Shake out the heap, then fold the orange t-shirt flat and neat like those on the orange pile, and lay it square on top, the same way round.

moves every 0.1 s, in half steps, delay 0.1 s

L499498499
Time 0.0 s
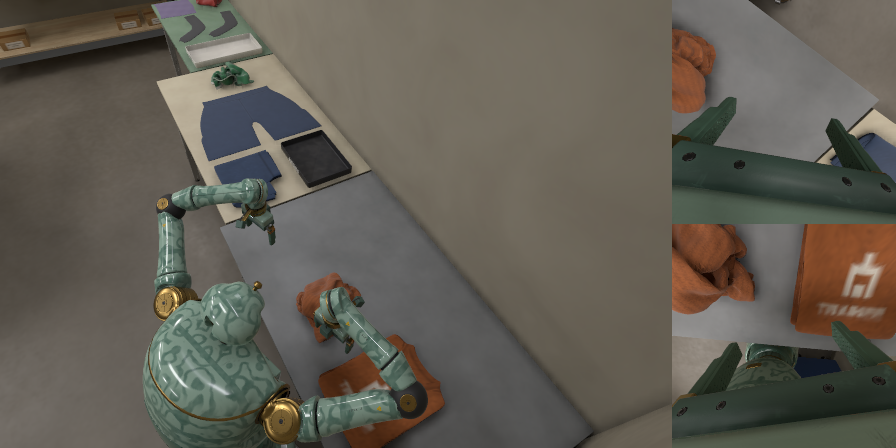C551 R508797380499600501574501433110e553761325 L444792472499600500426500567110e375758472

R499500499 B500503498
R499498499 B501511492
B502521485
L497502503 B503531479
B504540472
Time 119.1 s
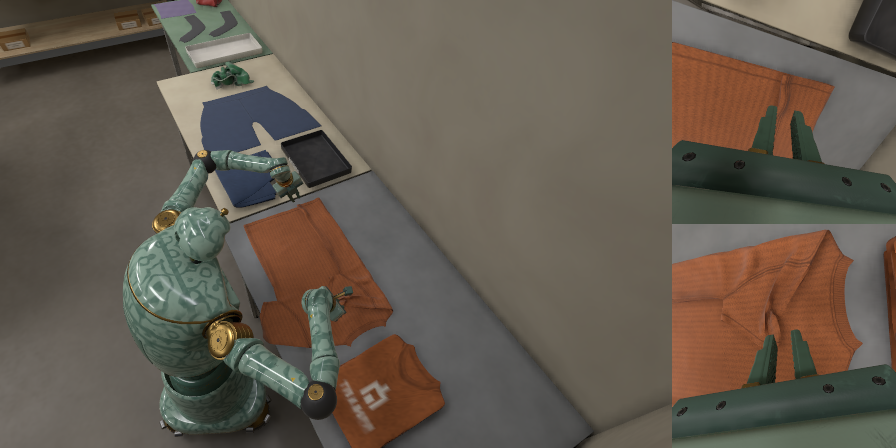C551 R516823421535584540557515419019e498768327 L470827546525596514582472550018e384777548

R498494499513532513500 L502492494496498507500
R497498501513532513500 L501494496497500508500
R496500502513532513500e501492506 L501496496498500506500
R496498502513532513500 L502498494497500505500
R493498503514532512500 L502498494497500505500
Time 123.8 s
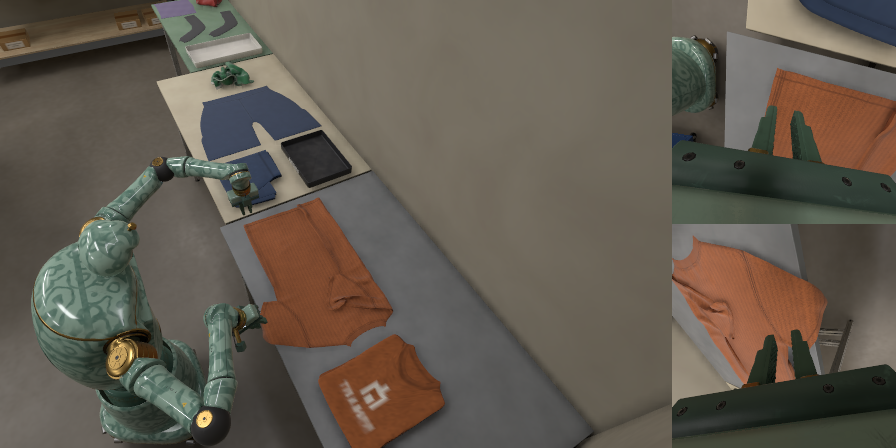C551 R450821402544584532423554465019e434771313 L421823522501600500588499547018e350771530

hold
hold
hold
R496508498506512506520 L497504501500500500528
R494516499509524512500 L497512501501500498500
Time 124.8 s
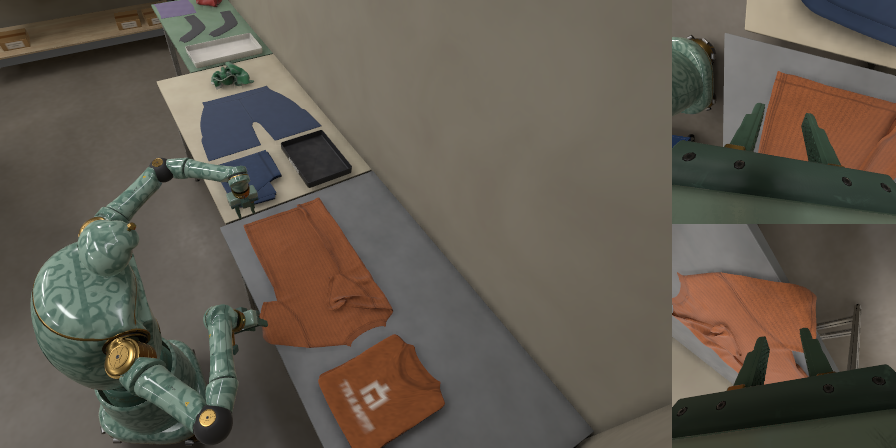C551 R448826402541586529411545492039e435773314 L421826522502600501588498547046e348773531

R492516498511528513500 L496512500501500498500
R492516498511528513500 L496512500501500498500
R490518497511528513500 L497512501501500498500
R492516498511528513500 L496512503501500498500
R491518500511528513500 L496512503501500498500
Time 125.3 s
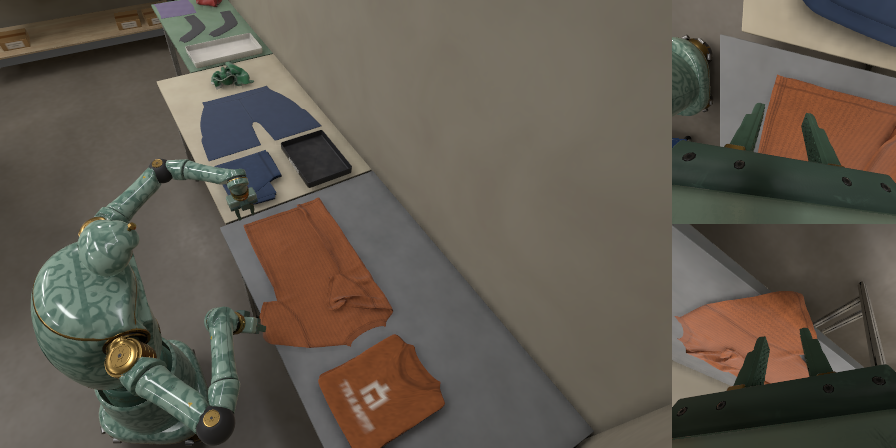C551 R446832402538588529408533521039e435777314 L420830523503600502588496547046e347775532

R491520500511528513500 L497512501
R493522501511528513500 L497514501501500498500
R493526501512530511500 L495514502
R493530501510530510500e504512505 L495516502
R495534502509530509500e508512511 L497518501
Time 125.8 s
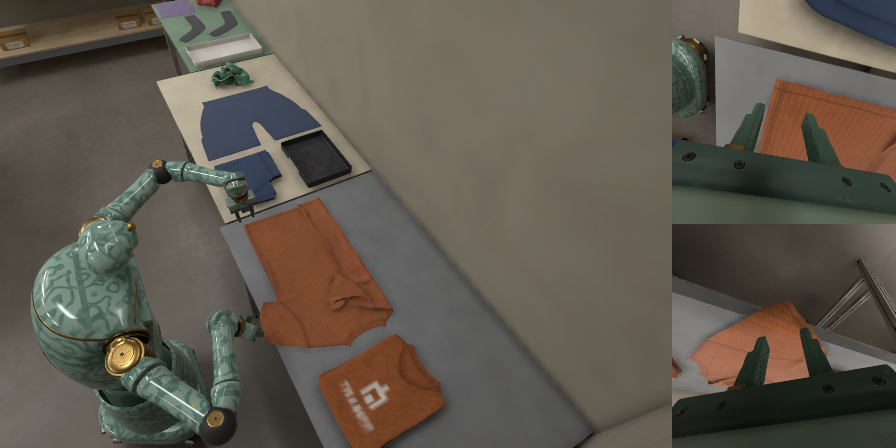C551 R445838402535589529415518549039e436781315 L419834523505600503588495547046e345778533

R497534501510532508500 L497518501
R496536500510532508500 L496518503
R495534502509530509500 L496518503
R495534502509530509500 L496518503
R496536503510530508500 L496518503
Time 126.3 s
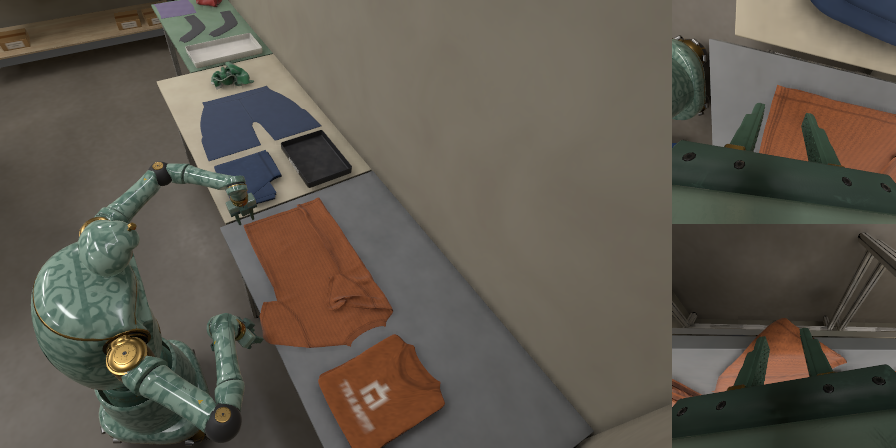C551 R443848402535590526432505573039e438786318 L418839524504600503588495547046e345780533

R495536502510532508500 L497518501
R495532502510530508500 L497518501
R497518501506516506500 L497510501
R498506499502504501500
hold
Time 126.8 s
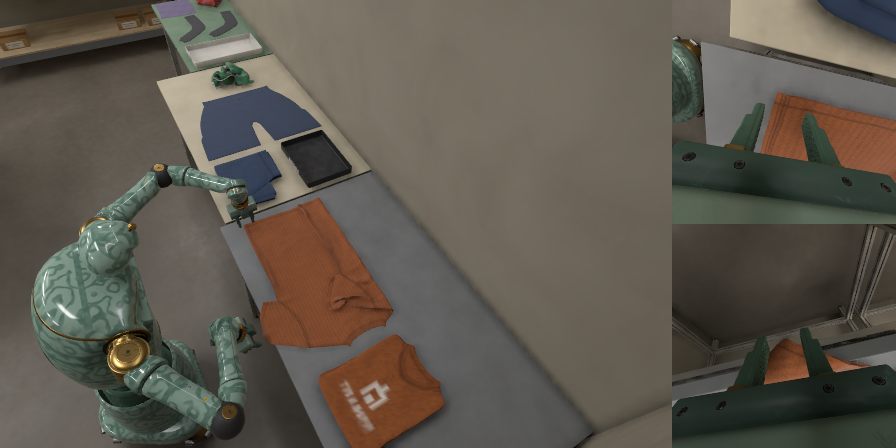C551 R443857403535591524453494588039e439793320 L418844525504600503588495547046e344783534

R498498499500500500500
hold
R500498500
L498504499
L498508499
L500510500
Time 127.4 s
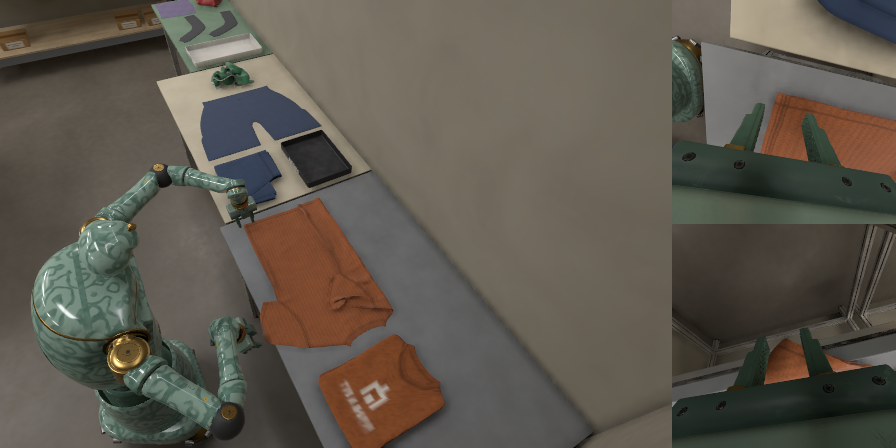C551 R443857403535590524453494588039e438793320 L418844524505600503588495547046e344783534

L500510500
L499510497500502500500
L499510497
L500510500
L500510500
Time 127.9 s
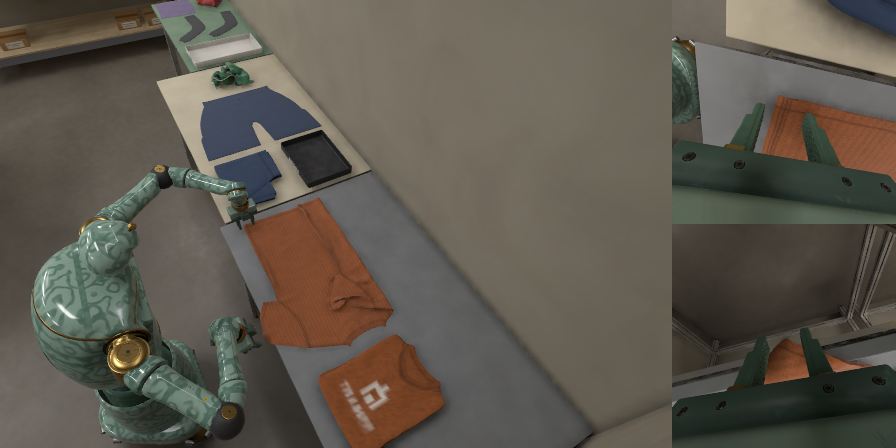C551 R443857403535590524453494588039e438793320 L418848524504600502589495546046e344785533

L498510499
L498510499
L498510499
L500510500
L500510500
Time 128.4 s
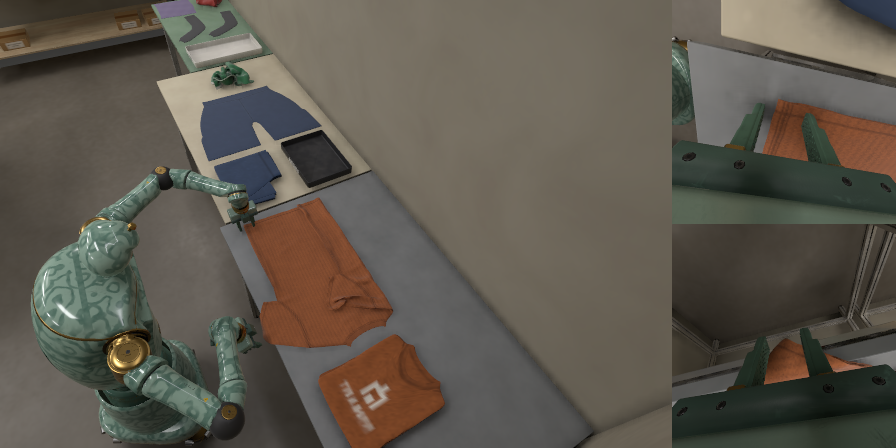C551 R443857403535590524453494588039e438793320 L418851524504600502589495546046e345786533

L498498499
hold
L500500500
hold
hold
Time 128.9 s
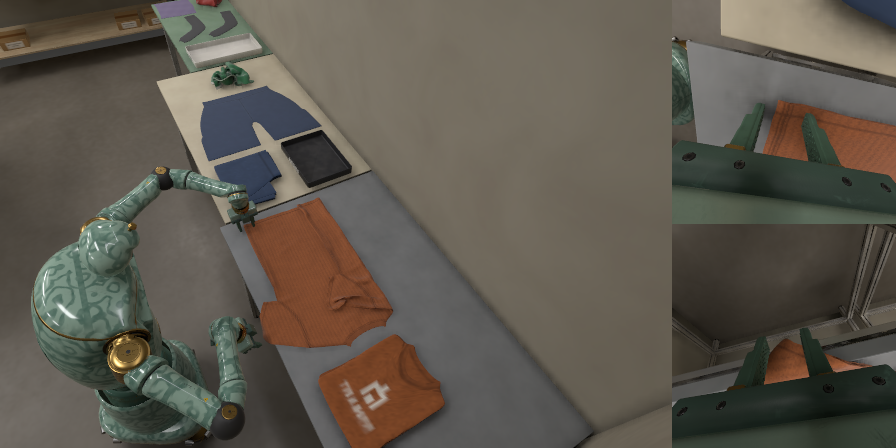C551 R443857403535590524453494588039e439793320 L418851524504600502589495546046e345787533

hold
hold
L500500500
L500502500
L500504500
L500506500
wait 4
L504506502501500498486
L509506505
L512506507
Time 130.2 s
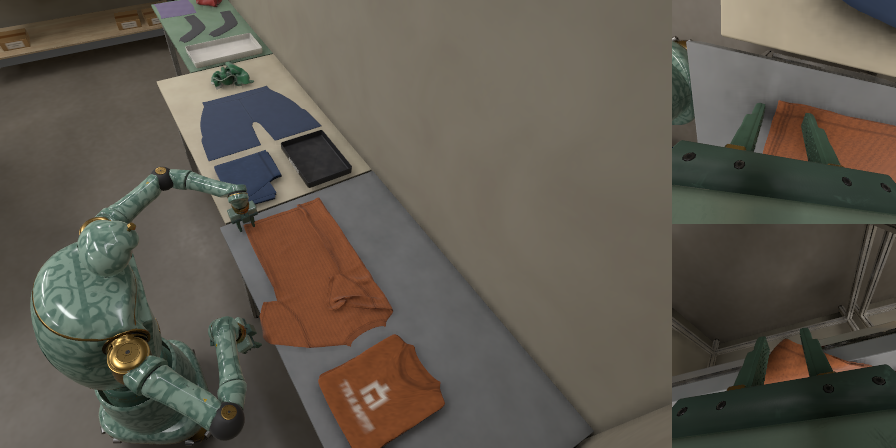C551 R442857403535590524453494588039e439793320 L418851524505600502589495546033e345787533

L507504504501500498497
hold
L500504500500500500500
hold
hold
L504504502500500500490
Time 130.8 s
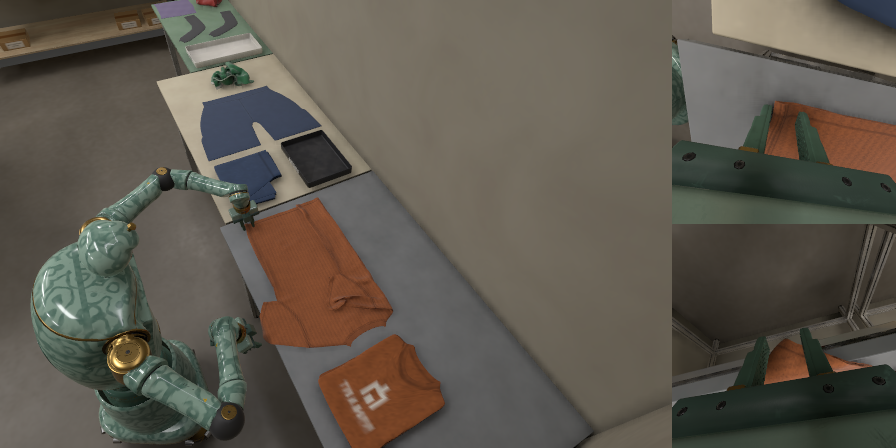C551 R442857403535590524453494588039e438793320 L419851525505600502589495546030e346787533

L509506505500500500490
L509506505500500500497
hold
hold
hold
L502506501499500502492
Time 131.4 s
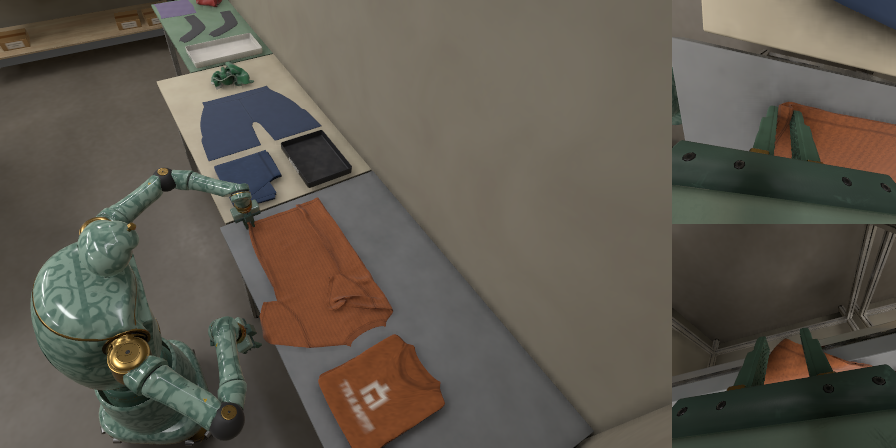C551 R442857403535590524453494588039e438793320 L421851526505600503589494546017e347787532

L507506504499500502492
L507506504500500500495
hold
hold
hold
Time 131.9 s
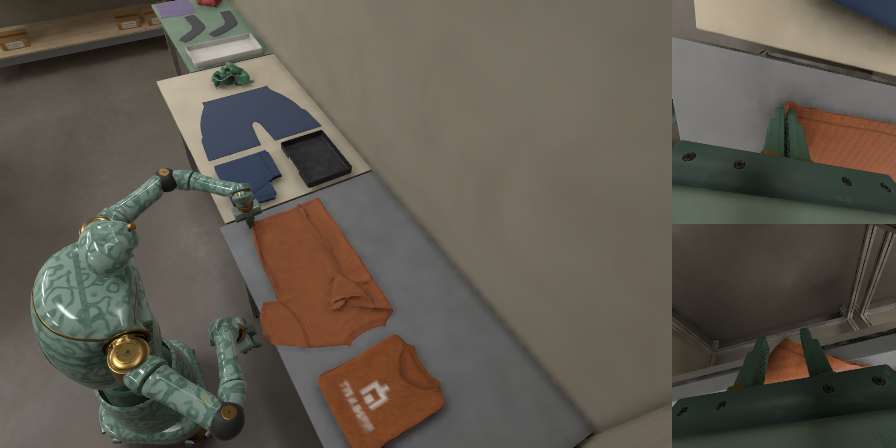C551 R442857403535590524453494588039e438793320 L422851526505600503589494546003e348787532

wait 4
R502500501
R507500504
R511500506
R511498506 L499506502499500502490
R509498505
R508500507
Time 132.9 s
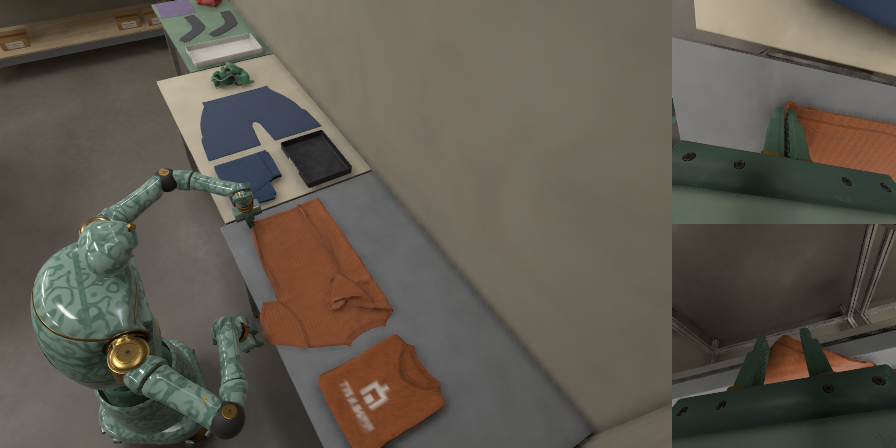C551 R445856404535590524453494588039e439793320 L422851526505600502589495546002e348787532

R510500508 L498506499
R511500506
R509500505
R509500505
R511498506
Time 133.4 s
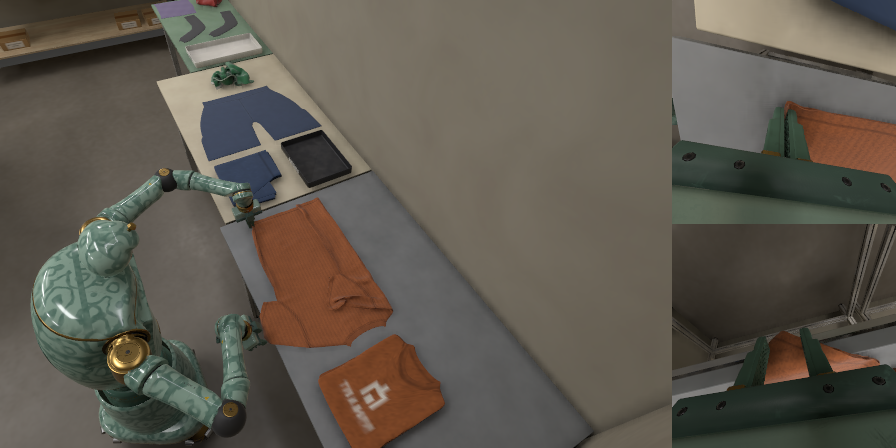C551 R447857405535590524453494588039e439793322 L422851526505600503589494546002e348787532

R511498506
R511500506
R509500505
R509498505
R511498506
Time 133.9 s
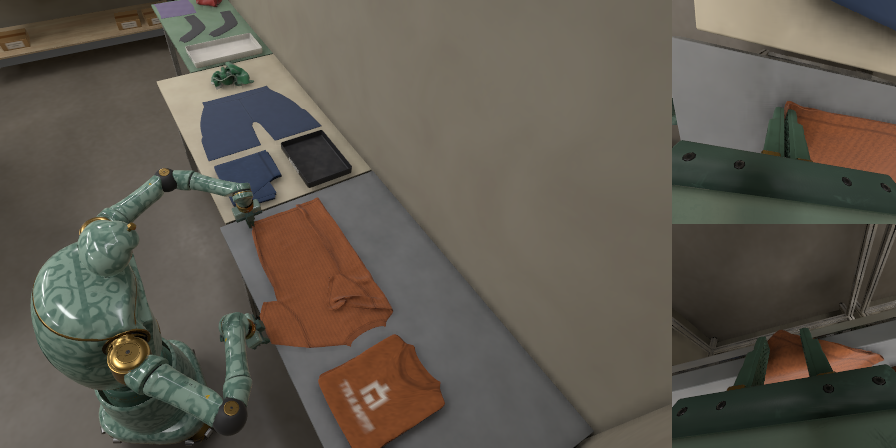C551 R450857407535590524453494588039e440793323 L422851526505600503589494546002e348787532

R510500508
R500500500 L500500500500500500500
hold
hold
hold
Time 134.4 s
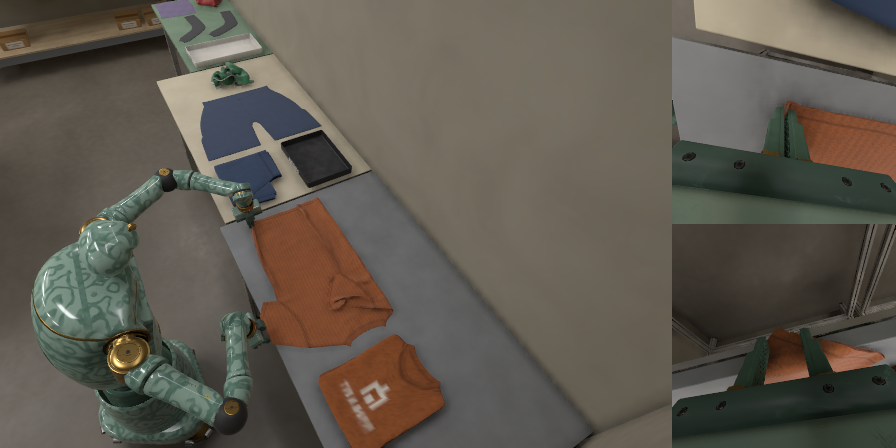C551 R451857407535591524453494588039e440793323 L422851526505600503589494546002e348787532

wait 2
R500498500500500500490
R502498501500500500490
R502500501500500500490
R502500501501500498492
hold
R504500502
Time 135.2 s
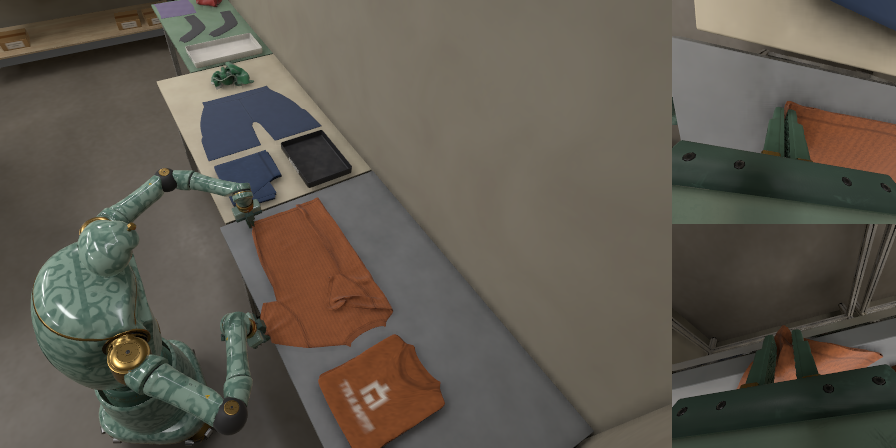C551 R451856407535591524453494588021e440793323 L422851526505600503589494546002e348787532

hold
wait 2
R502500501500502500504
hold
R504500502501500498497
hold
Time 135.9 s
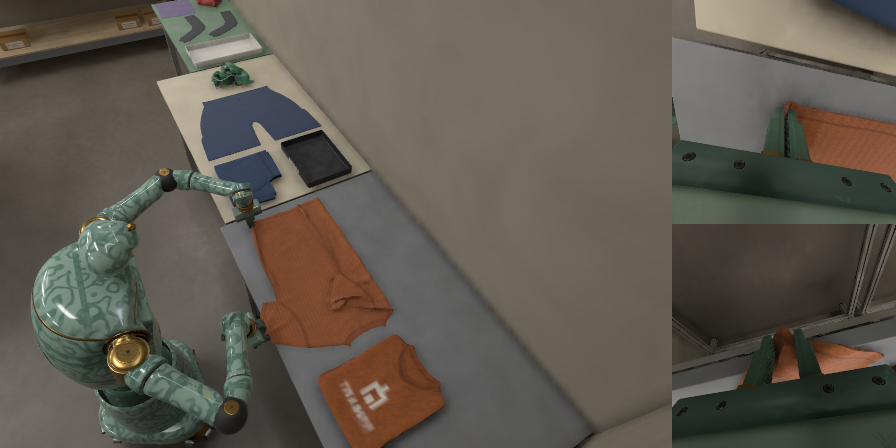C551 R451857407535591524454494588025e440793323 L422851526505600503589494546002e348787532

hold
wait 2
R502498501500500500490
R504498502500500500490
R504500502499500497494
R504500502499500497494
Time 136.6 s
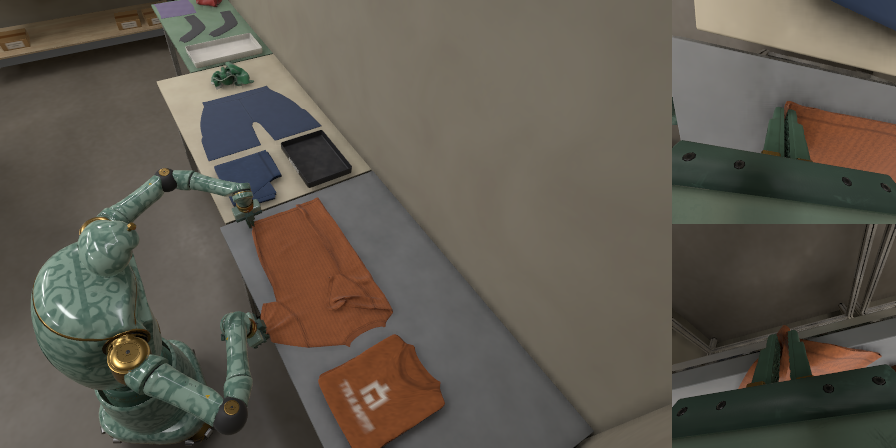C551 R451856407534591524453494588012e440793323 L422851526505600503589494546002e348787532

R504500502501500498494
hold
hold
hold
hold
hold
hold
R502498501
hold
R504500502
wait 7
R502500501
hold
hold
R504500502
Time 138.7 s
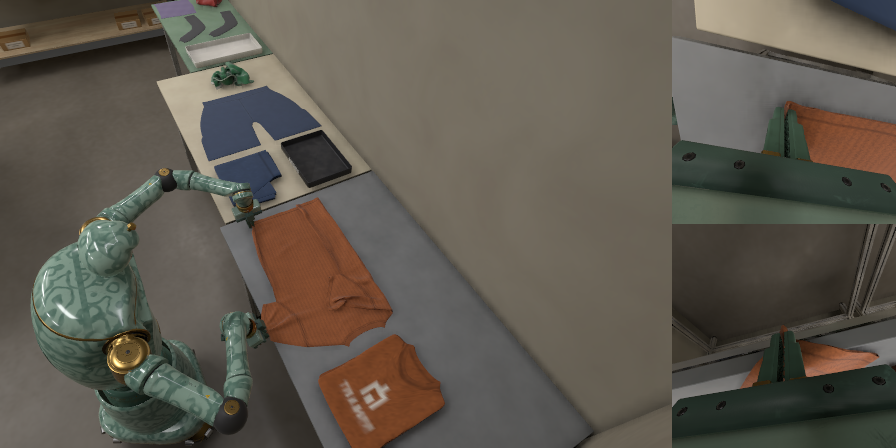C551 R451857407535591524453495588004e440793323 L422851526505600503589494546002e348787532

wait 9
R502500501
hold
R504500502
hold
hold
hold
hold
hold
hold
R502500501
hold
R504500502
hold
hold
hold
hold
R502500501
hold
hold
hold
hold
hold
hold
R504500502
hold
hold
R490478492500502500500 L498494499
R482456488 L496486498499498502500
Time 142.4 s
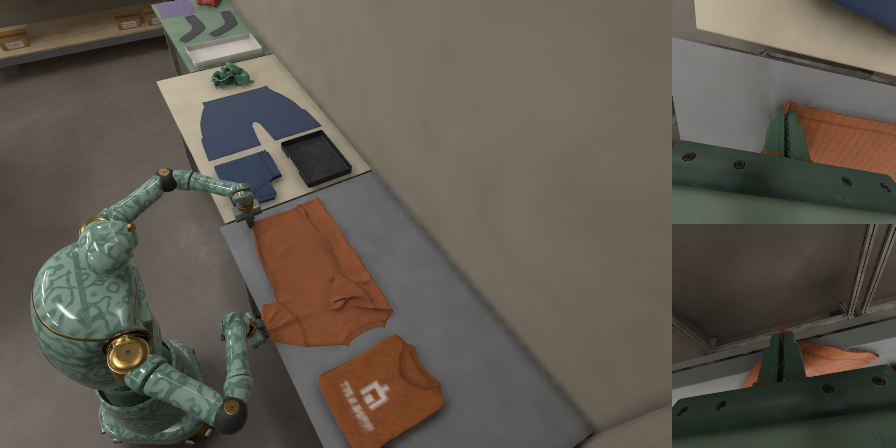C551 R450856407535591524453495588004e440793323 L422851526505600503589494546002e348787532

R489446494501500503500 L497482501
R509444505502500505500 L502482501498500504500
R519444508502500508500 L504484502
R520444509501498510500 L503484504498500504500
R521444512500498509500 L503482504
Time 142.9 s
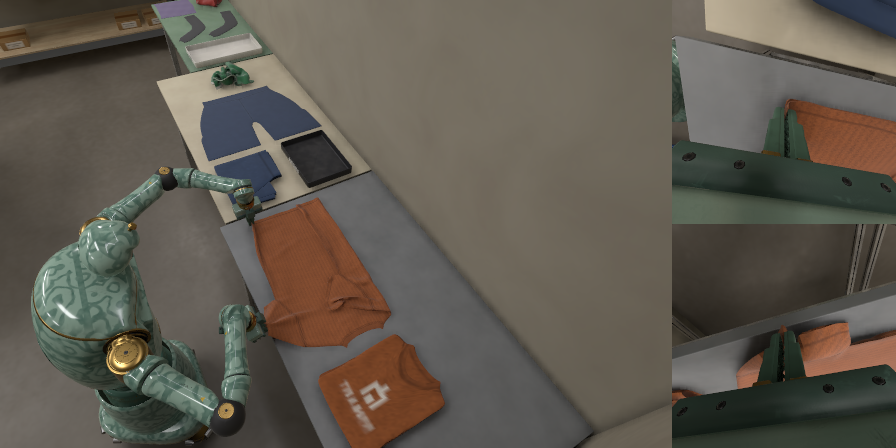C551 R451841407531592525454491588004e439787321 L423847527503600501588497546002e349784531

R525446513498500508500 L505482503499500502500
R528448515497500510500 L507482504498500504500
R528452515494500511500 L509480505498500504500
R530450516494498511500 L511480506498500504500
R530450516495498509500 L509482505498500504500
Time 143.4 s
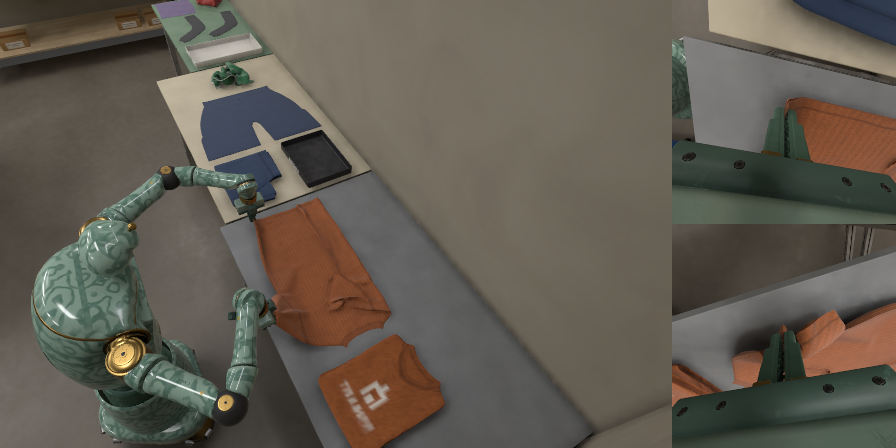C551 R459827411522595523454489588004e442780325 L425842528500600499589501546002e352782529

R536458517495500509500 L511484506498500504500
R541464520495500509500 L513486505
R544466524495498509500 L514488508500500504500
R544466524495498509500 L514488508500500504500
R543468521495500509500 L514486508498500504500
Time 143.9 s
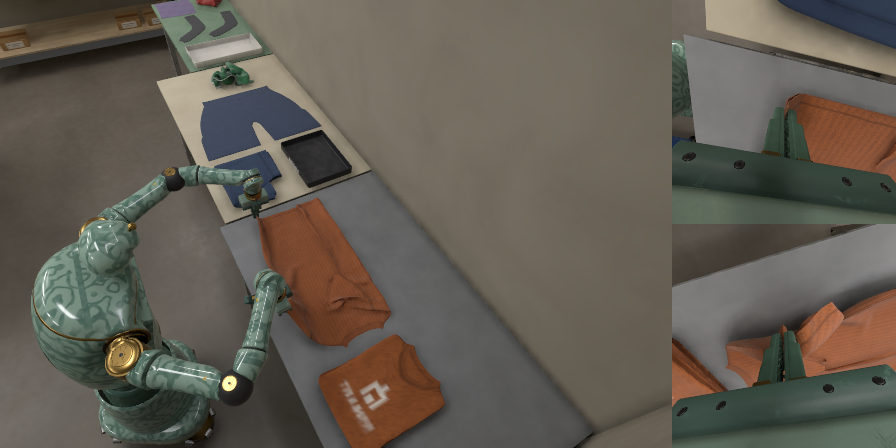C551 R470816417512598518454489588004e444774336 L428838530496600498588505546002e358779525

R545468522493500508500 L514486508
R547476526493498508500 L516490509499500502500
R549484527495498509500 L518494510498500504500
R552490526495500509500 L518494510498500504500
R552490526495500509500 L519494508500500504500
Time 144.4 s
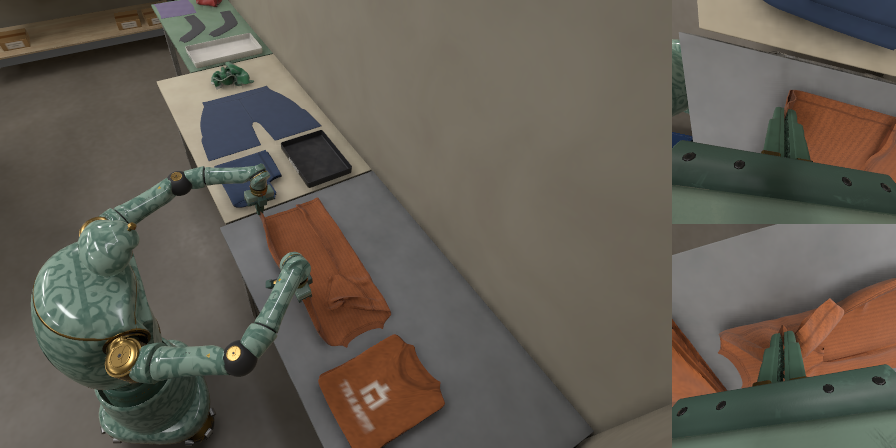C551 R483810423502599513454489588004e446768352 L433836532493600496588508546002e365778519

R549488527495500509500 L516496509500500504500
R546490525494500506500 L514496508
R530492516496500503500 L509494505
L502496501500500500500
hold
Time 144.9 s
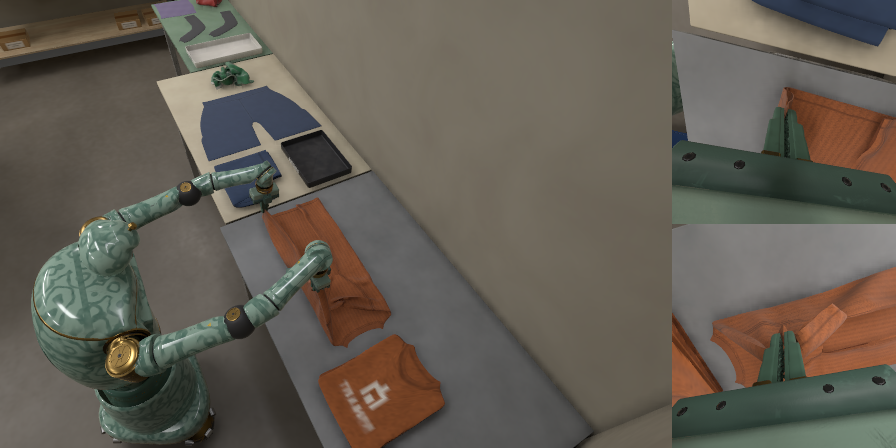C551 R494807429495599509454489588004e443765376 L437835535491599495588511546002e376779508

R501500498
hold
hold
hold
hold
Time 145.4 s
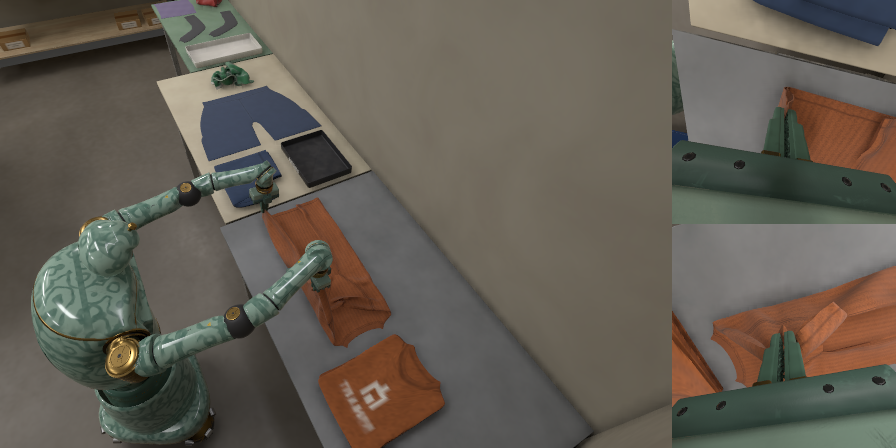C551 R494808429495599509454490588004e443765377 L437835535491599495588511546002e376779507

hold
hold
hold
R496498498
R495498497 L495498497499500502500 B502500500
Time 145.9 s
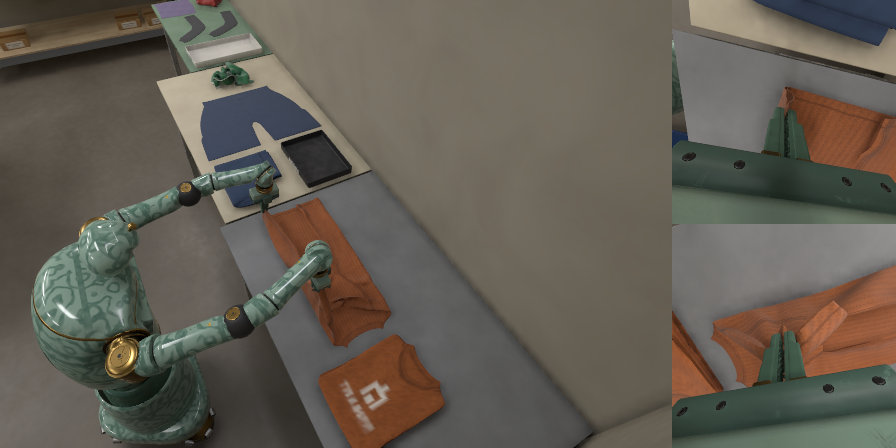C551 R494808429496599509454490588004e443765377 L437835535491599495588511546002e376779507

R493498496 L493498496 B503500500
R493500496 L493500496 B504500500
R489498494 L488500493 B505500500
R488498493 L486498492 B506500500
R486498492 L486498492 B507500500
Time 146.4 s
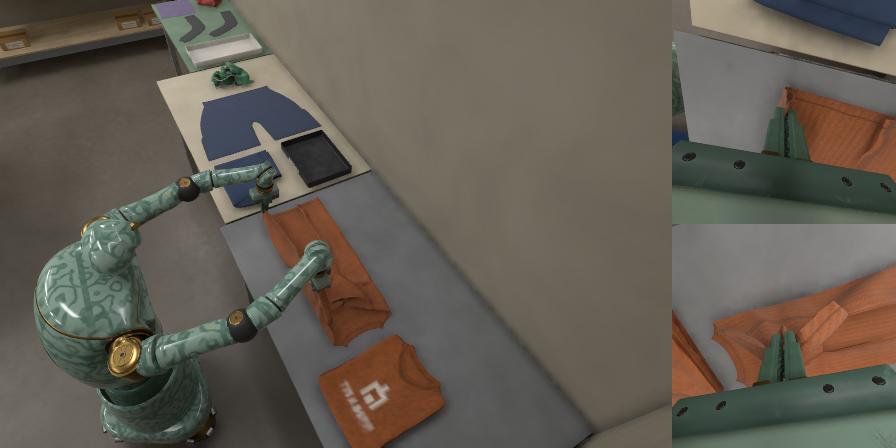C551 R494808429496599509454490588004e445765374 L437835534490599495588511546002e374778512

R484498491 L484498491 B508500500
R482498490 L482498490 B510501500
R481498489 L481498489 B511501499
R479500489499498502500 L478500490 B511500499
R478500486 L475500487 B511500500
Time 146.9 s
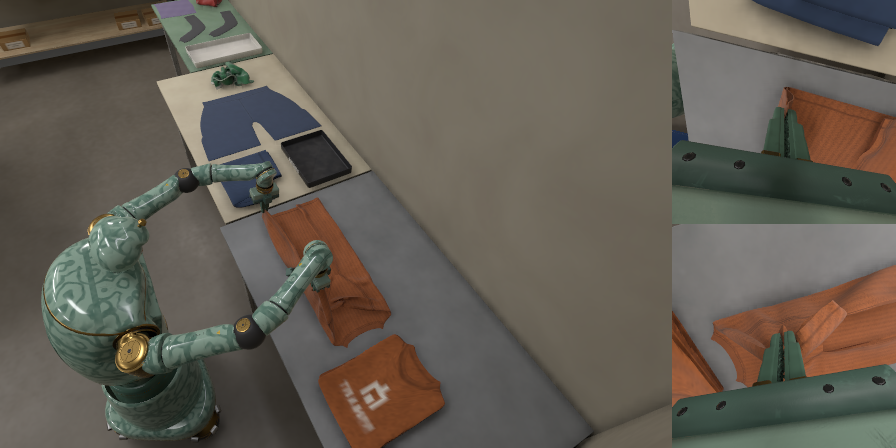C551 R494808429496600509454490588004e450765369 L437835534490599495588511546002e371777522

R475498487 L475498487 B512500500
R473496487 L474500488 B514500500
R475498487 L474500486 B514501500
R474500486 L472500485 B515501500
R470498484 L470498484500498500500 B515500500
